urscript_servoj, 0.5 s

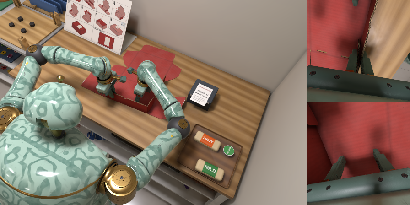R joints 101 20 -74 83 124 -117 7, 595 -57 836, -1 14 -99, 100 7 0, 70. L joints 117 27 -88 109 126 -103 28, 511 53 875, 10 -12 -99, -99 -7 -9, 10. Torso joints 148. Base. Camera -15 -395 1821, 51 22 -83, 46 -89 5
servoj([1.7553, 0.3437, -1.2963, 1.4453, 2.1633, -2.0356, 0.1202]) # right
rq_move(94) # right
servoj([2.0349, 0.4724, -1.5444, 1.9003, 2.1939, -1.7940, 0.4870]) # left
rq_move(232) # left
set_torso([0.148])
set_base([0.000, 0.000, 0.0000])

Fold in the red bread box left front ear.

servoj([1.7346, 0.3435, -1.2968, 1.4424, 2.1405, -2.0221, 0.1097]) # right
rq_move(93) # right
servoj([2.1065, 0.4753, -1.5277, 1.8254, 2.3006, -1.8429, 0.4572]) # left
rq_move(153) # left
set_base([0.000, 0.000, -0.0001])
